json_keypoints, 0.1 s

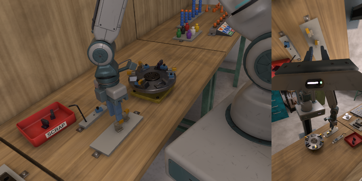R 433 164 78, -2 0 -100, -100 2 2, 27. Base. Camera -51 444 525, 66 -51 -55, -66 -75 -10
{"arm": {"points": [435.1, 164.4, 197.5, 456.0, 163.8, 77.1, 409.5, 164.5, 78.0]}, "base": [0.0, 0.0, 0.000]}

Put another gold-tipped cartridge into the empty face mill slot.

{"arm": {"points": [434.6, 164.4, 192.3, 455.8, 163.8, 71.9, 409.2, 164.7, 72.8]}}
